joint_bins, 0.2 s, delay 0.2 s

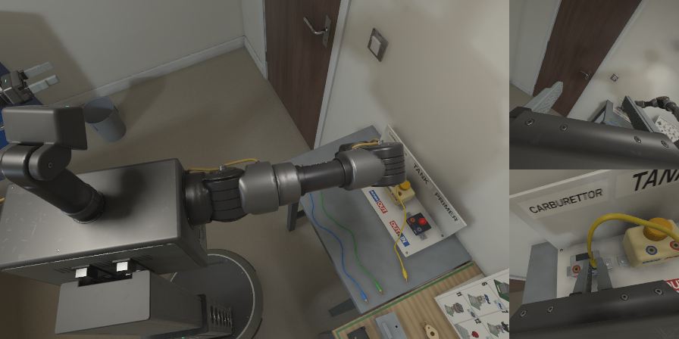R joints 37 85 -92 89 -23 -49 -19, 301 -789 67, 18 -71 -68, -96 -26 2, 10. L joints 44 51 -10 121 -53 9 -78, 535 206 518, 46 -88 -8, -83 -46 31, 110. Torso joints 903. Base. Camera -223 -325 1186, 46 -1 -89, -14 -99 -7

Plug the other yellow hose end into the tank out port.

128 128 128 128 128 128 128 61 128 128 128 128 128 128 128 255 128 128 128 128
